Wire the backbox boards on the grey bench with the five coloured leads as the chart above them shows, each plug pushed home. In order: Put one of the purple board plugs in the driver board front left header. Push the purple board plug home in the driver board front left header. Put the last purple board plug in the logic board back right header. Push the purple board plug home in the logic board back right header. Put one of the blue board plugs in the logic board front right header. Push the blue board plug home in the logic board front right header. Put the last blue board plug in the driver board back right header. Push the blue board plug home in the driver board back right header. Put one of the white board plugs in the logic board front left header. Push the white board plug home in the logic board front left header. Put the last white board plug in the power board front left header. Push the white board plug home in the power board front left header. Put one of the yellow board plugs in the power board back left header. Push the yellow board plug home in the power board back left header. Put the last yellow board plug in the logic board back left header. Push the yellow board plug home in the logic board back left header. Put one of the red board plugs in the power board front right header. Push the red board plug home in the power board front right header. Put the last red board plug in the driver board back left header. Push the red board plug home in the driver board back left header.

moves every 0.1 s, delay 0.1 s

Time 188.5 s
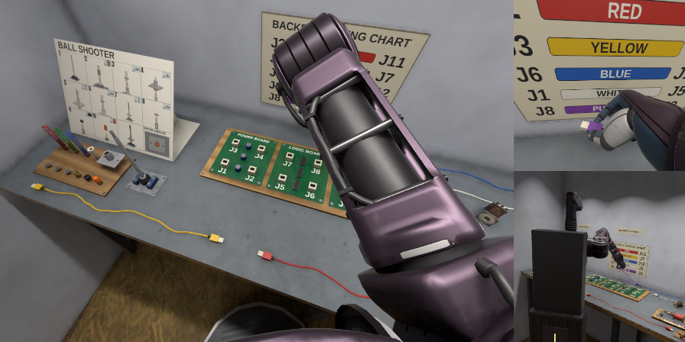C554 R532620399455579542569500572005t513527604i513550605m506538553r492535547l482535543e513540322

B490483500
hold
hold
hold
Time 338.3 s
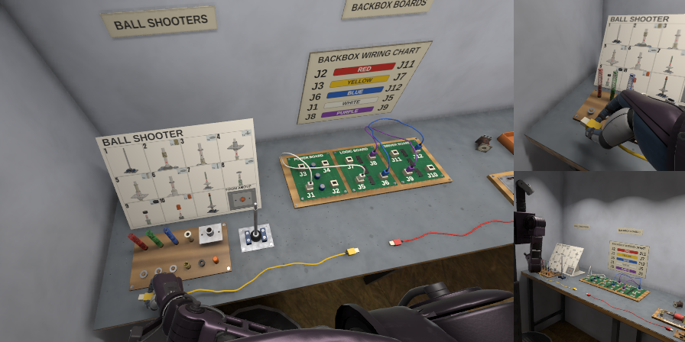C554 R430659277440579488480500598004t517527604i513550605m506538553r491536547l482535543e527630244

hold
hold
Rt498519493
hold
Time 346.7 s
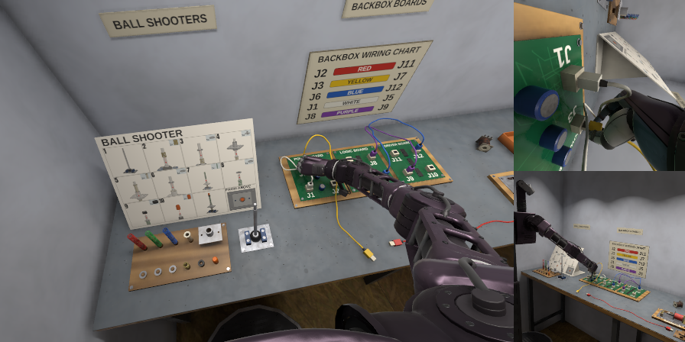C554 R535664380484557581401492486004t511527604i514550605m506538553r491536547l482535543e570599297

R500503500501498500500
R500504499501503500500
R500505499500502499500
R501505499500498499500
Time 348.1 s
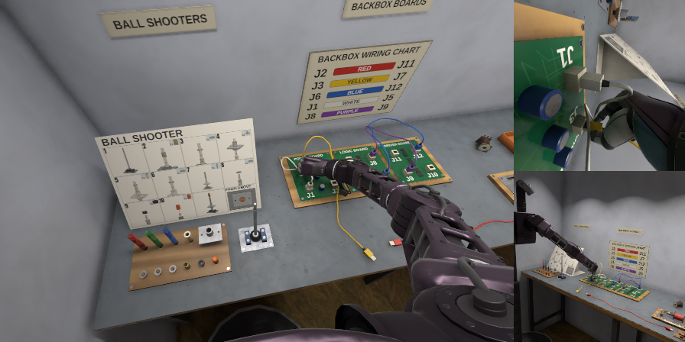C554 R535664380483557581402492485004t511527604i514550605m506538553r491536547l482535543e569599297

R502503499500493499500
R501504500500496499500
R499505499500506499500
R500504499500506500500
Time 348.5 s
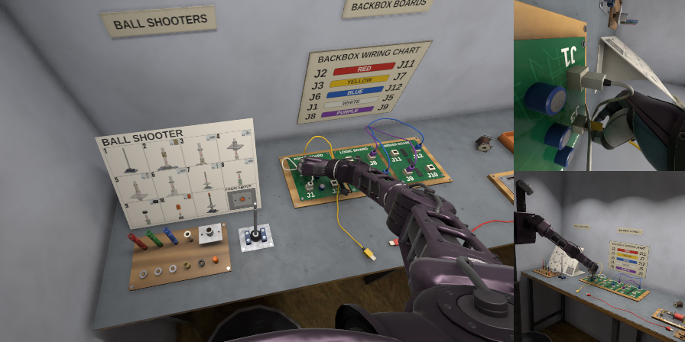C554 R536665380481557580402492482004t511527604i514550605m506538553r491536547l482535543e567599299

R502505498501497500500
R502505500
R501506499500499499500
R501507499
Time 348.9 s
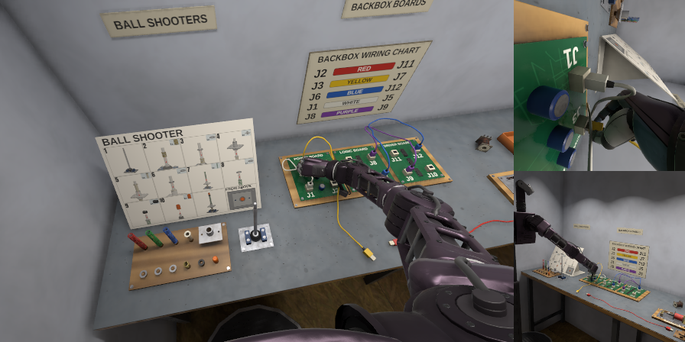C554 R536665380481556581402492483004t510527604i513551605m506538553r491536547l482535543e567600299

R501508499
R500500500500500500500
hold
R500500500
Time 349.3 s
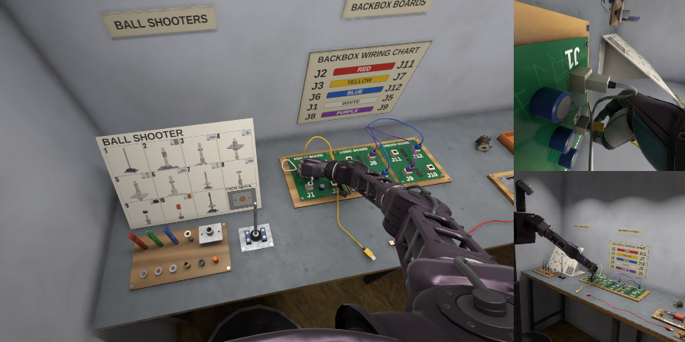C554 R536665380482557580402492484004t510527604i514551605m506538553r491536547l482535543e567600298

hold
hold
hold
R499500500500500500500
hold
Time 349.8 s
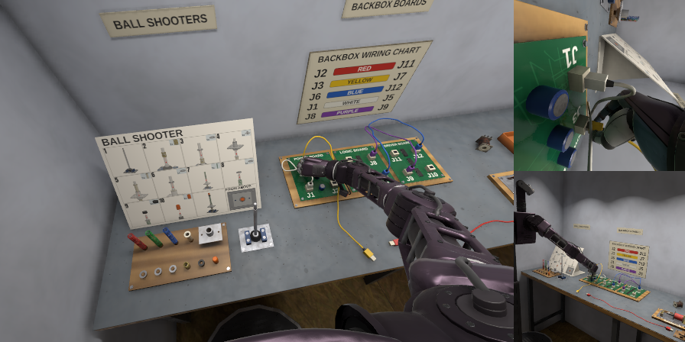C554 R536665380482557580402492484004t510527604i514551605m506538553r491536547l482535543e567600298

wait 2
Ri503478490
R500500499t504514496i502486495m500500502r500500501l500500501
Rt502501499i499499498m500498506r500499503l500499502
Rt502494501i499506500m499500507r500499505l500499504
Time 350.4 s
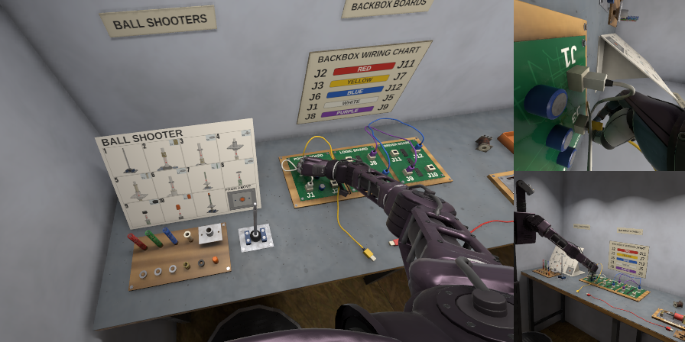C554 R536665380482557580402492484005t511527604i515551606m506537554r491535548l482535543e567600298

Ri498506500m499500505l500499504
Rt502494500i499506500m500501503
Rt500497500i499502500m500500502r500500502
Rt500499500l501500501
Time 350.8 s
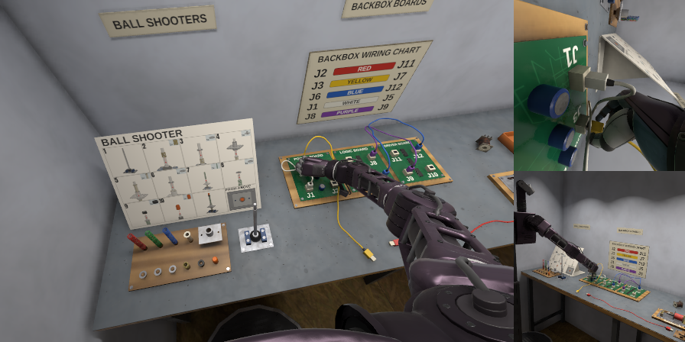C554 R536665380482557580402492484014t513521605i513558605m505537561r491535553l481534548e567600298

R499498499r500500502l501500501
R499494499501500498500t500501500m500500501l500500501
R500489498502501497500l500500501
R500485498502500496500
R500485498501500496500r500499501
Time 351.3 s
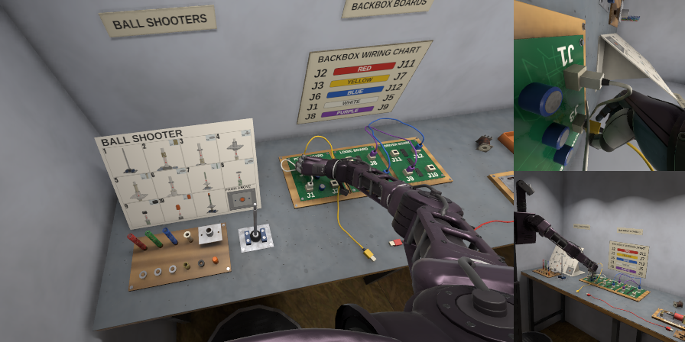C554 R536663380484557581401494484014t513521605i512558605m505537562r491535554l482533549e570598297

R499489499501500497500l501500501
hold
hold
Rl500499500
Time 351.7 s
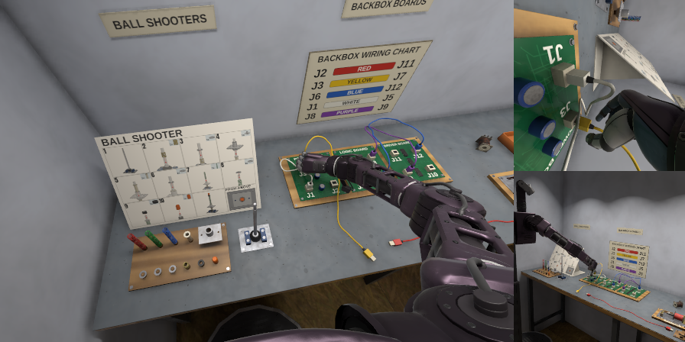C554 R536659380486556581401498485013t513521605i512558605m505537562r491534556l482533550e575595296

Rt500503500i500497500
R499499500500499500500t500505500i501495500
R498499501499499500500t500505500i501495500
R498498501499499500500t500505500i501495500
R499499500t500505500i500495500
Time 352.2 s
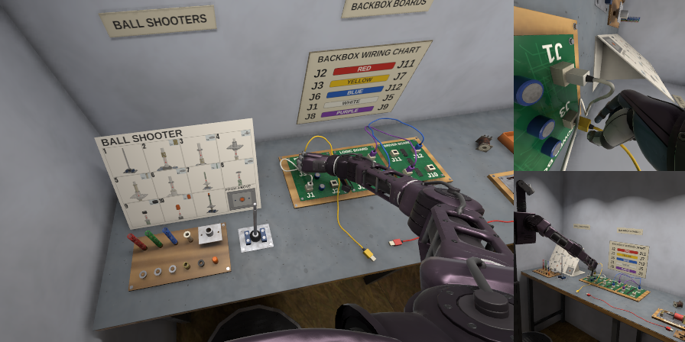C554 R536659380485557581401498484006t513526605i513553605m505537562r491534556l482532550e574595296

Rt500502499i500497499
Rt500509497i501491497m500500499r500500499l500501499
R499500499t500502499i500498499m500499500r500501500l501500500
R499501499t500508498i501492498m500500499r500500499l501500499
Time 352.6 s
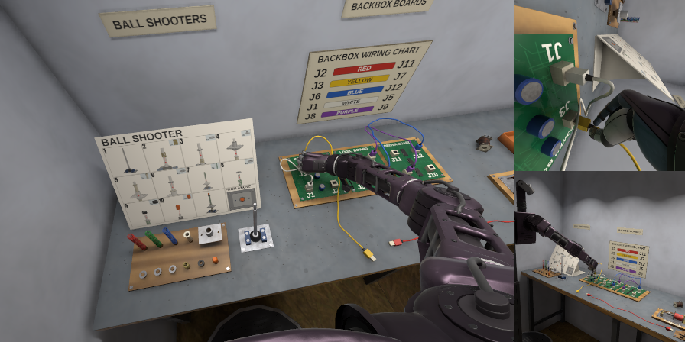C554 R536659380485557581401498483000t513532603i514546604m505537562r491534555l482533549e574595297

R499502499t500504499i500496499m500500498r500500498l500500498
hold
R500504500t501504499m500500498
R501507500i501496499m500500498r500501499
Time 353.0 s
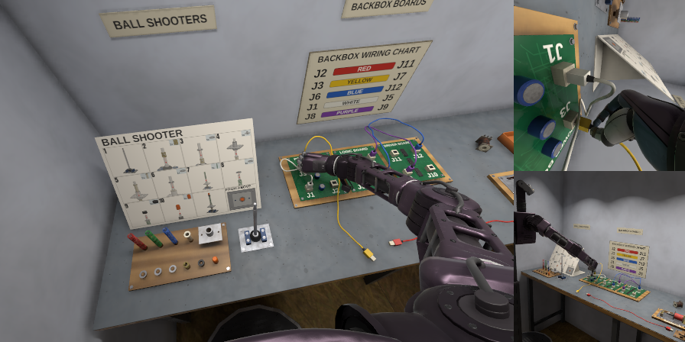C554 R536660380485557581401498483000t512533603i514546604m505537560r491534553l482533548e574595297

R502510500r500501499
R503512500
R505515500t501503499
R506518501
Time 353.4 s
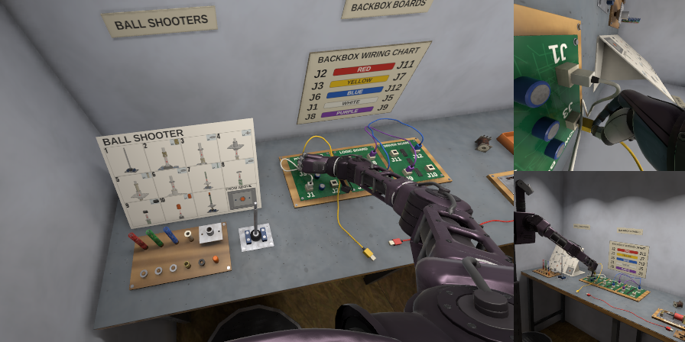C554 R537661381484556581402496483000t512536603i513547605m505537559r492534552l482533547e572597299

R506518502i501494498
R505515503
R503511503i501493498
R499505502
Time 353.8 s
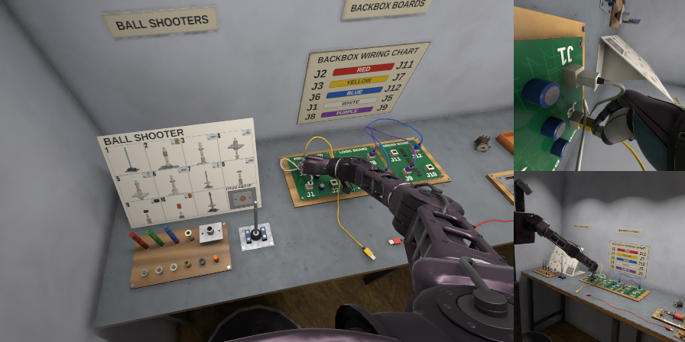C553 R538662382483555582402496483000t513537602i513549605m505537559r492534552l482533547e570598300

R497502502
hold
hold
hold
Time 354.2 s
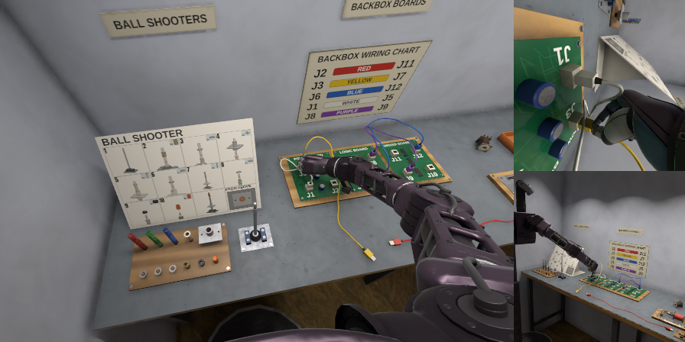C554 R536662380484557581402497483000t513536602i514546605m505537559r492534552l482533547e572597298

R498500501500500500500
hold
hold
hold
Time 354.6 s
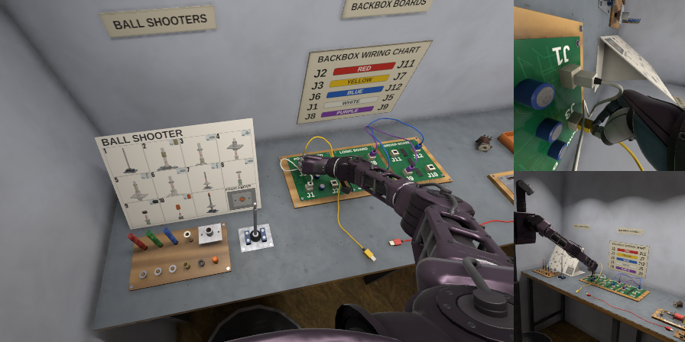C554 R536662380484557581402497483000t513535603i514545604m505537558r492534552l482533547e572597297

hold
R500500500t500501500i500497499
R500498498t500495501i500503500m500500501r500500501l501500501
R502494491t500487502i499511501m500499503r500500502
R503487483499500500500t500485502i499514501l500500501
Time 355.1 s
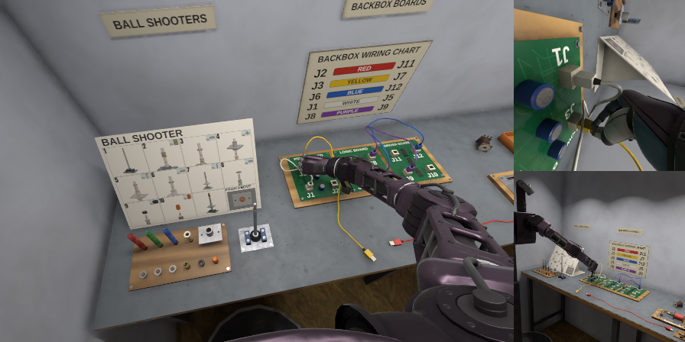C554 R536661379484557581402497483000t513533603i514546604m505537559r492534553l482533548e573597296

R504476479496500499500m500500502r500500502l500500502
R503464480492499498500m500501501
R502454483488499497500
R502451485486499497500
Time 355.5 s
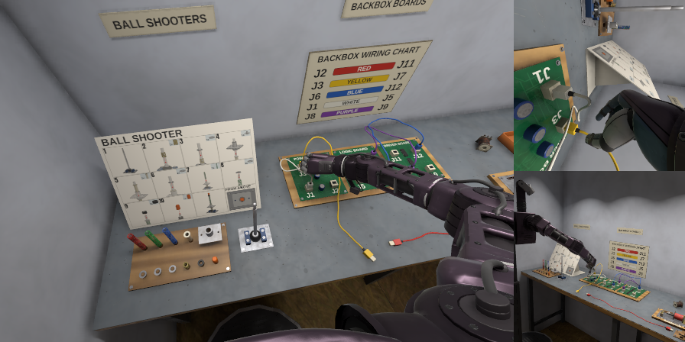C554 R538648371485565575402498483016t513520605i513560605m505537562r492534555l482533550e587582293

R502458488487499497500r500499500
R502469490490499498500
R500483494
R500492498498500499500
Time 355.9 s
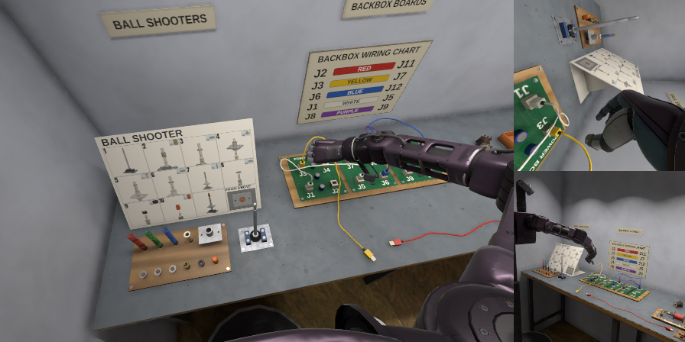C554 R539636367487574566402498482016t513519605i513560605m505537562r492534555l482533550e592569293

hold
hold
hold
hold
hold
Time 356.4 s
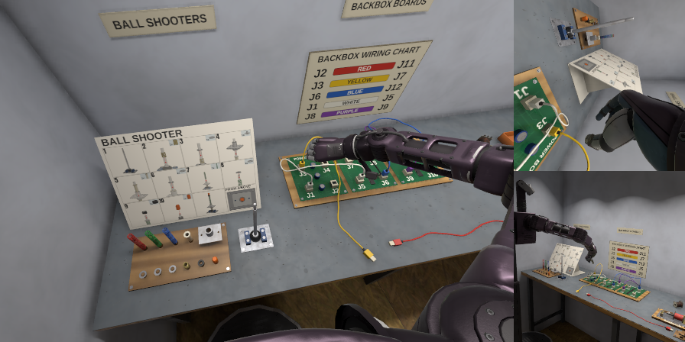C554 R539635367487575565402498482016t513519605i513560605m505537562r492533555l482533550e592567294

B499495502
B496487506
R500500499 B493478511
B491469515
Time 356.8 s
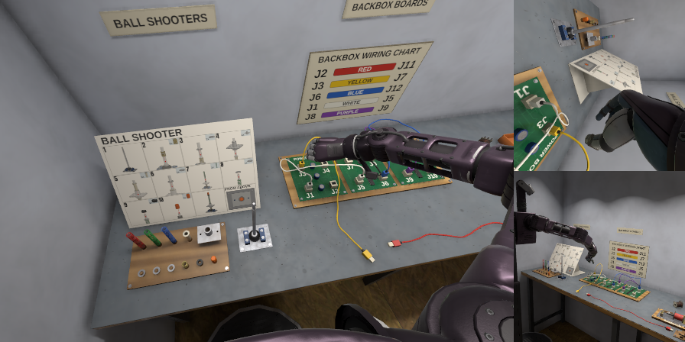C554 R540635367487575565402499482016t513519605i513560605m505537562r492533555l482533550e593567293

B489461518
B488453522
B486449524
B485445526
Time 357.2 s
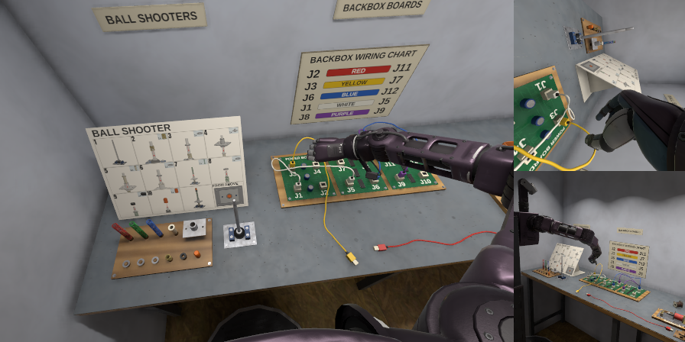C554 R539635367487575565402498482016t513519605i513560605m505537562r492533555l482533550e591567293

B484443527
B485442528
B485443527
B485445526
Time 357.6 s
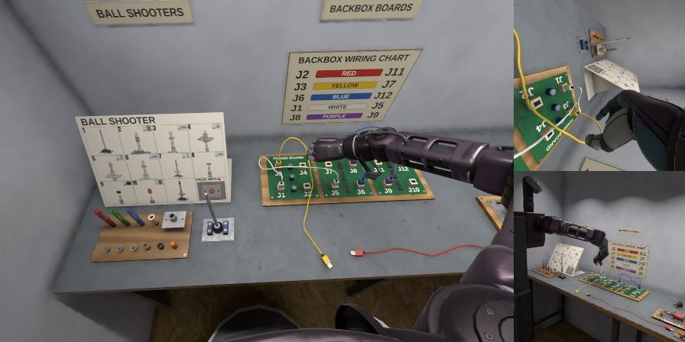C554 R539636367487575565402498482016t513519605i513560605m505537562r492533555l482533550e592567294

B486449525
B488455522
B490462518
B491469514
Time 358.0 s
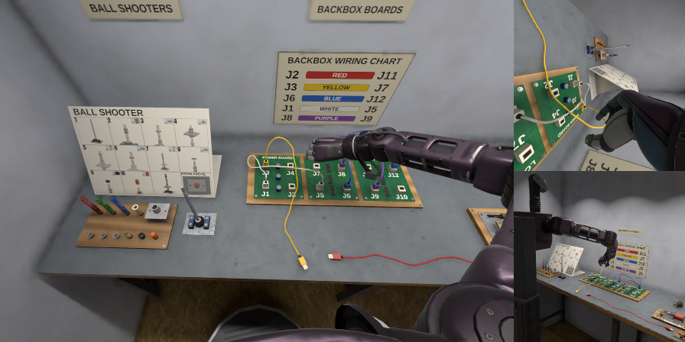C554 R538636367487575565402498482016t513519605i513560605m505537562r492533555l482533550e591567294

B493478511
B496488506
hold
hold
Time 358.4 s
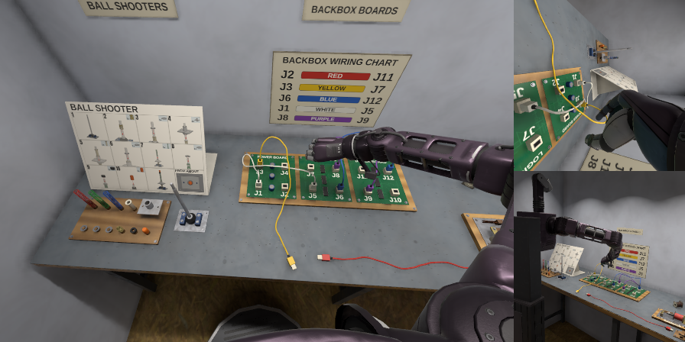C554 R538636367487575565402498482016t513519605i513560605m505537562r492533555l482533550e591567294

hold
hold
hold
hold
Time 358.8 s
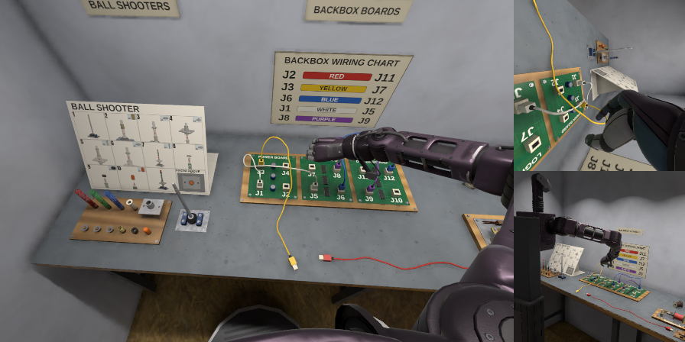C554 R539636367487575565402498482016t513519605i513560605m505537562r492533555l482533550e592567294

hold
hold
R496504495496500499500
R493508490492500498500
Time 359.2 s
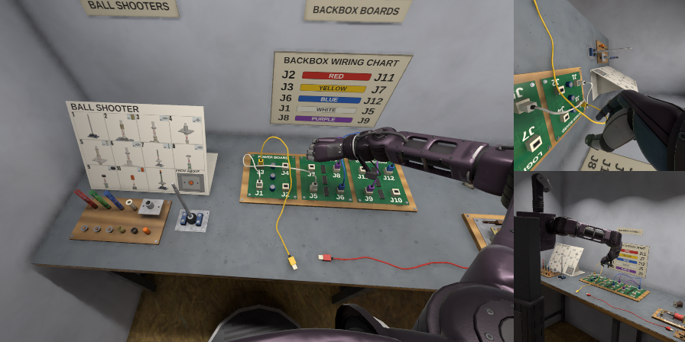C554 R539636366487575565402498482016t513519605i513560605m505537562r492533555l482533550e592567294

R490513484487499497500
R488515480484499496500
R487516477482499495500
R486515476482499495500
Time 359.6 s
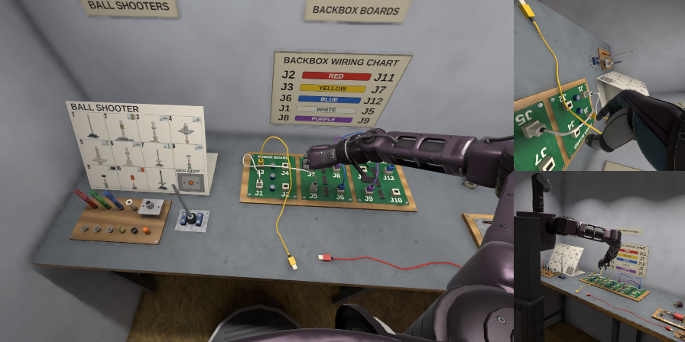C554 R535642359490586550402499482016t513519605i513560605m505537562r492533555l482533550e590565297

R487513475481499495500
R487512473481499495500
R487510473481499495500
R487508473481498496500
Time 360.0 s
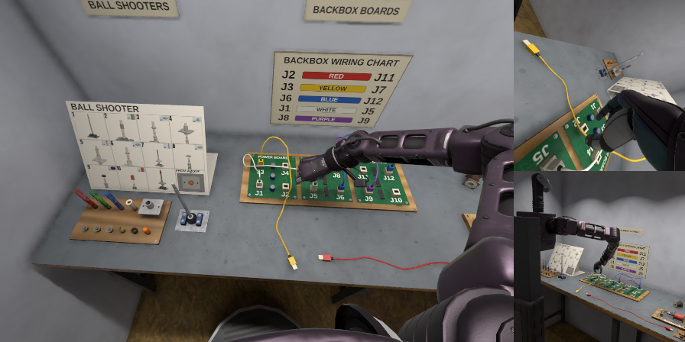C554 R530648347496597523402501480016t513519605i513560605m505537562r492533555l482533550e584562304

R487506473481499496500
R487504472480499495500
R488502473481499495500e488503509
R488500474481499495500
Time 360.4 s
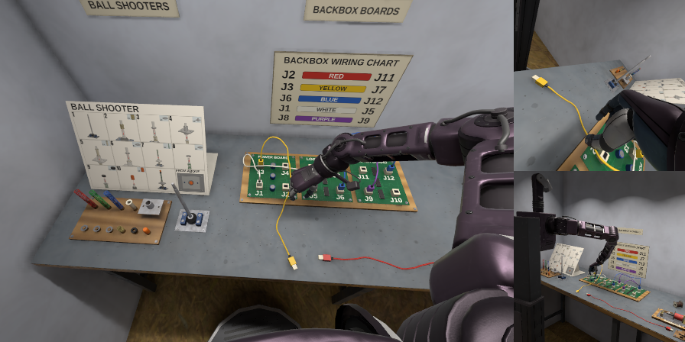C554 R525650336502600496402501478016t513519605i513560605m505537562r492533555l482533550e579562309

R488499473481499495500
R487496474481499496500e489505507
R487495475481499496500e489508506
R487494475481499496500e487508507
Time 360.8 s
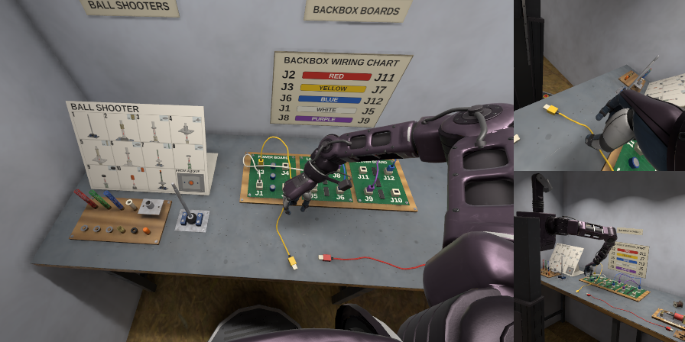C554 R521649327507596474403501477016t513519605i513560605m505537562r492533555l482533550e575563311

R488494475481499495500e485506508
R488496476481499495500e485508507
R490506476483499496500
R492517478485499497500
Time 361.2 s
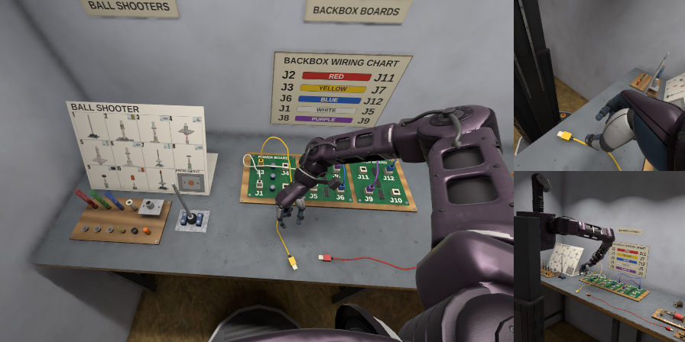C554 R517647316513585450403501476016t513519605i513560605m505537562r492533555l482533550e570566314

R496527482491499498500
R499531488496500499500
R501530492
R502527494
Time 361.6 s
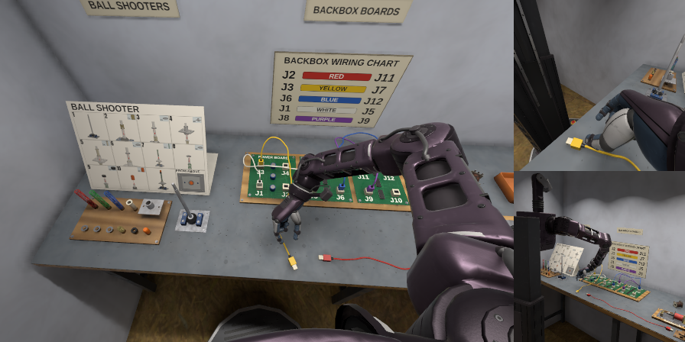C554 R516658310515578440403500475016t513519605i513560605m505537562r492533555l482533550e564575315

R501517496
R500508497
hold
hold
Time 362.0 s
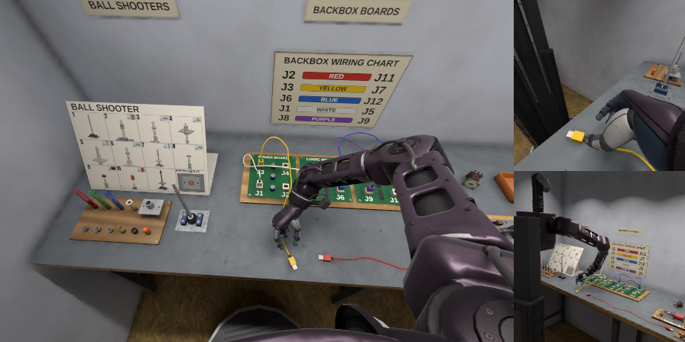C554 R516664309515579440403500475016t513519605i513560605m505537562r492533555l482533550e561581314

hold
R502506494
R504512488
R506516484
R506516483
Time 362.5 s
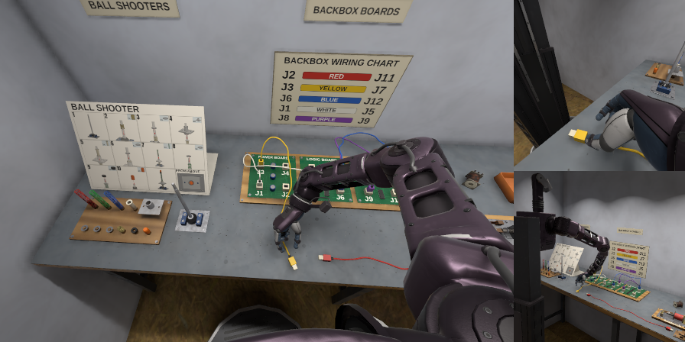C554 R517666307515579440403500475016t513519605i513560605m505537562r492533555l482533550e562582313

R504515487501500499500
R502512491
R501510494
R501509495
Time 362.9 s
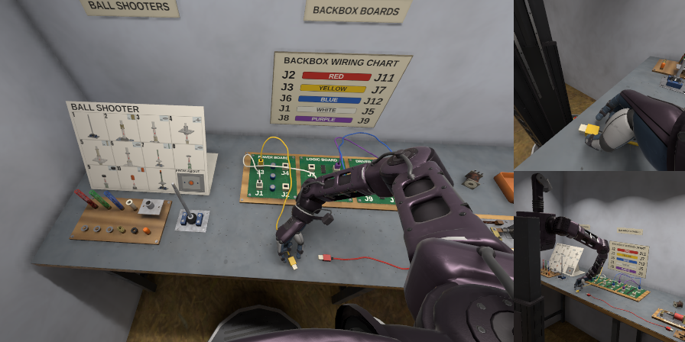C554 R519672302516579441403501475016t513519605i513560605m505537562r492533555l482533550e562585311

hold
hold
R499500499
hold
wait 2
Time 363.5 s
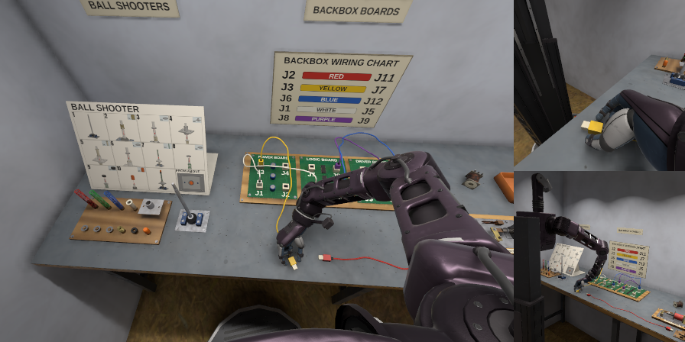C554 R519675301516579441403501475016t513519605i513560605m505537562r492533555l482533550e562587310

Rt500507500i500495500
hold
Rt500507500i500494500
Rt499506500i500494500
Rt499506500i500494500
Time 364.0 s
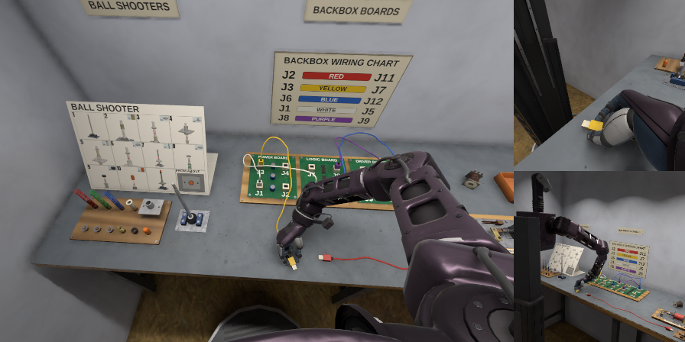C554 R519675301516579441403501475007t513526605i513554606m505537562r492533555l482533550e562587310

Rt500506498i500495498
Rt501514495i502487495m500500498r500501498l500500498
Rt503521490i504480491m500500497r500500497
R499499499t503523490i504478491l501500498
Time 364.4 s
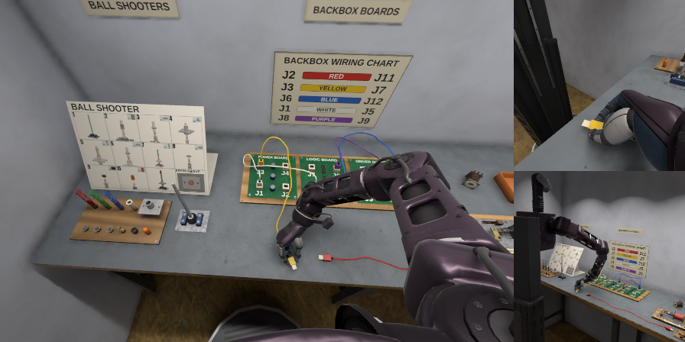C554 R519675301516579441403501475004t513528605i513552605m505537560r492534554l482533549e562587310

R499493499m500500497r500500498l501501498
R499486500i502478491r500500498
R499476502m500500497r500500498l500500498
R498468504
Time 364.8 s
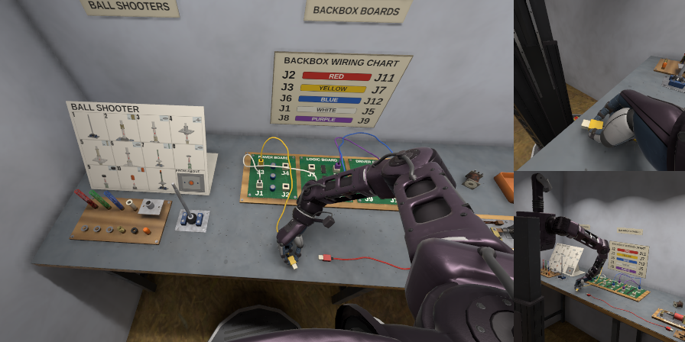C554 R519671301516579441403501475003t513529604i515553605m505537558r492534551l482534547e563585311

R498468504m500500498r500500498l500500498
R498473503m500500498r500500498e513485499
R498484501
Rt504522491m500500498r500501498l500501498
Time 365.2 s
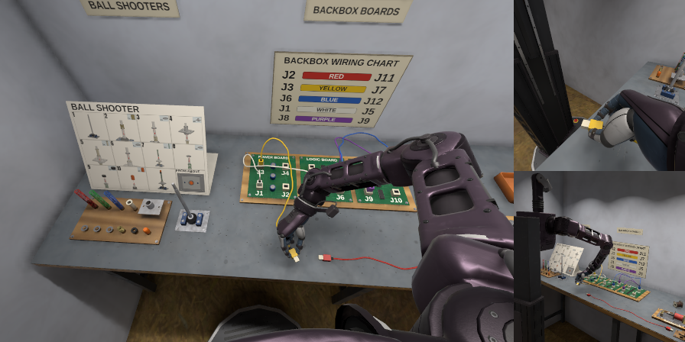C554 R519659302516579441403501475003t513529604i515553606m506537555r492534549l482534545e569577311

hold
hold
hold
Rm500501499r500501499l500501500
R499501499
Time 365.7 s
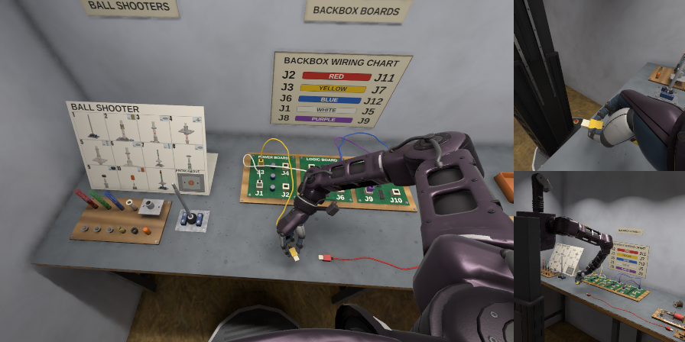C554 R518659302516579441403501475003t513529604i515552606m506537553r492534547l482535543e569577311

hold
hold
hold
R500489502503501501500
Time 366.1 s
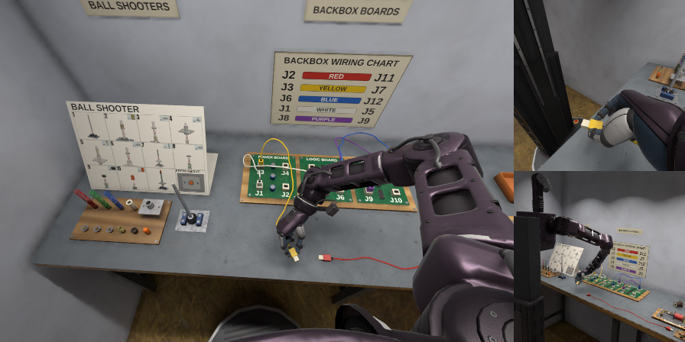C554 R518659302516579441403501475004t513529604i515552606m505538552r492535547l482535543e569577311

R500477506506502501500
R501465511510502502500
R502462515514503502500
R503468521517504503500
